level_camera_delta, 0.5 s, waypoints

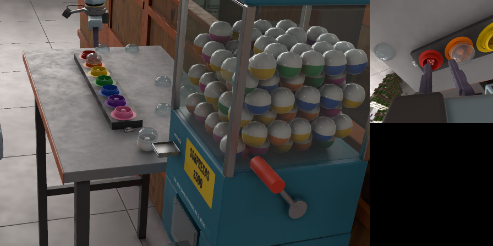R -242 619 1868, 5 100 0, 14 -1 -99, 32. Base. Camera 703, 3 43 90, 100 -8 0

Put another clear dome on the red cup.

R490517646505448488528 B500500500
